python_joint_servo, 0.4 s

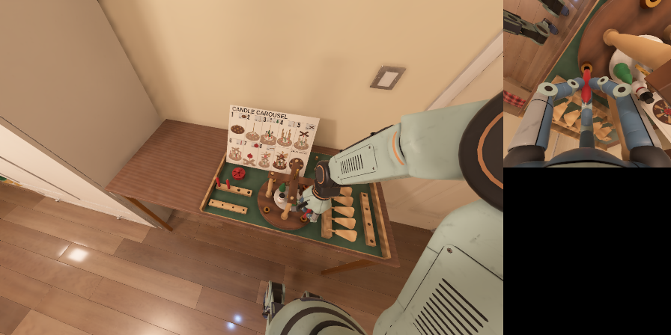R joints -13 16 131 -5 26 7, 335 79 128, 0 -1 -100, 98 18 -1, 9, tips 0 -13 146, 10 5 146, -11 6 146. Torso joints 282. Base. Camera 44 228 743, 57 15 -81, 25 -97 0
arm.servo_j([-0.225, 0.287, 2.281, -0.083, 0.453, 0.114])
arm.gripper.move(0.009)
arm.move_thumb(0.000, -0.013, 0.146)
arm.move_index(0.010, 0.005, 0.146)
arm.move_middle(-0.011, 0.006, 0.146)
torso.move(0.282)
base.move(0.000, 0.000, 0.000)

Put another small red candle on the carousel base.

arm.servo_j([-0.223, 0.312, 2.280, -0.082, 0.431, 0.110])
arm.gripper.move(0.000)
arm.move_thumb(0.000, -0.006, 0.142)
arm.move_index(-0.001, -0.001, 0.140)
arm.move_middle(-0.002, 0.000, 0.141)
